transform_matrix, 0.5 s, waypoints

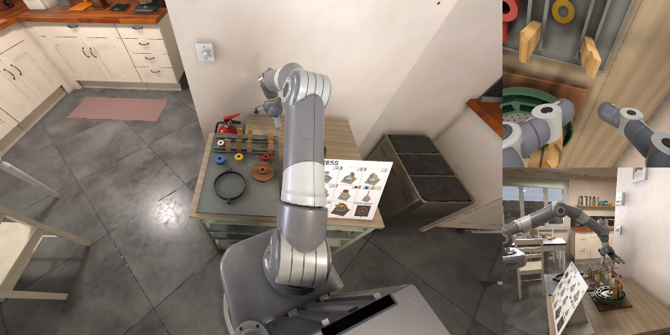R 738 -280 176, 6 -25 -97, 98 -15 10, 24, tips 0 -25 176, 30 122 160, 0 23 178, -30 125 157. Base. Camera 8 131 908, 55 -20 -81, -34 -94 0
matrix: 0.166 0.984 0.060 0.738 0.958 -0.147 -0.248 -0.280 -0.235 0.099 -0.967 0.176; gripper: 0.024; thumb: 0.000 -0.025 0.176; index: 0.030 0.122 0.160; middle: 0.000 0.023 0.178; ring: -0.030 0.125 0.157
base: 0.000 0.000 0.000

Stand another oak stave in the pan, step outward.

matrix: 0.393 0.918 0.063 0.802 0.920 -0.392 -0.027 -0.151 0.000 0.068 -0.998 0.143; gripper: 0.026; index: 0.030 0.125 0.156; middle: 0.000 0.024 0.178; ring: -0.030 0.124 0.157
